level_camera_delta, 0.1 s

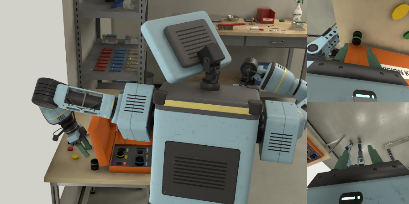R 414 755 1573, 0 100 0, 98 0 -19, 58. L -275 960 1553, 50 87 0, 1 0 100, 55. Base. Camera 1052, 1 41 91, 100 -3 0

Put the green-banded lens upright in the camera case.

R500500500 L503502498501500499500 B500500500
